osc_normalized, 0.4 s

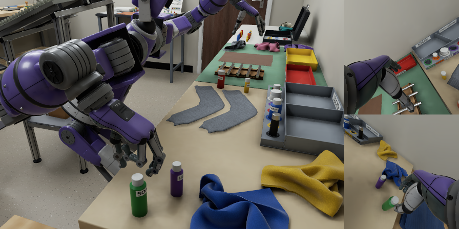R 293 -558 126, 0 0 -100, 100 -3 0, 44, tips 15 18 124, 24 76 125, 6 76 125, -10 40 66. L 466 348 227, 0 0 -100, -100 0 0, 96, tips 15 12 123, 21 -106 124, 4 -106 125, -12 -107 122. Base. Camera 473 -967 455, -23 86 -45, 97 26 0

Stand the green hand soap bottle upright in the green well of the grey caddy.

[0.001, -0.002, -0.163, 0.000, 0.000, 0.000, 0.08, 0.000, 0.000, 0.000, 0.000, 0.000, 0.000, 0.000, 0.000, 0.000, 0.000, 0.000, 0.000, 0.000, 0.000, 0.000, 0.000, 0.000, 0.000, -1.00, 0.000, 0.000, 0.000, 0.000, 0.000, 0.000, 0.000, 0.000, 0.000, 0.000, 0.000, 0.000, 0.000, 0.000, 0.000]
